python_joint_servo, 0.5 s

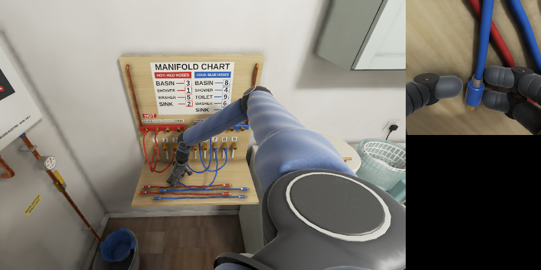R joints 76 57 -119 82 -36 -2 17, 760 -544 5, 20 9 -98, -15 99 7, 21, tips 0 -23 159, 15 21 160, -15 21 160. Torso joints 935. Base. Head -48 37. Camera 115 -75 965, 53 -59 -60, -74 -67 0
arm.servo_j([1.322, 1.000, -2.069, 1.424, -0.631, -0.042, 0.293])
arm.gripper.move(0.021)
arm.move_thumb(0.000, -0.023, 0.159)
arm.move_index(0.015, 0.021, 0.160)
arm.move_middle(-0.015, 0.021, 0.160)
torso.move(0.935)
base.move(0.000, 0.000, 0.000)
head.move(-0.840, 0.640)

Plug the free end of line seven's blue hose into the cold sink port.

arm.servo_j([1.314, 0.996, -2.068, 1.417, -0.625, -0.039, 0.291])
arm.gripper.move(0.022)
arm.move_index(0.015, 0.022, 0.161)
